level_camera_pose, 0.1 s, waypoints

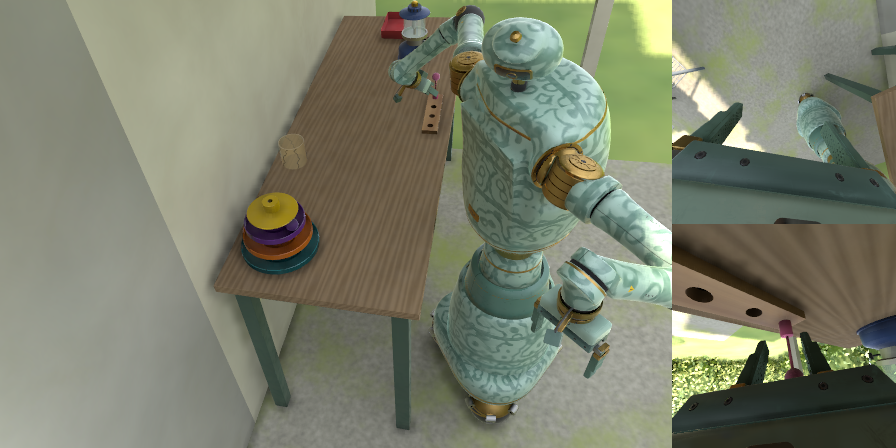R 238 1178 1828, 54 70 47, -67 1 75, 45. L 328 927 557, 0 100 0, -56 0 83, 110. Base. Camera 1246, -7 71 70, 100 10 0
R560795707554570547433501575045 L582732389500600500444500583110 B500500500

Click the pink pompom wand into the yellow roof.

R562798710
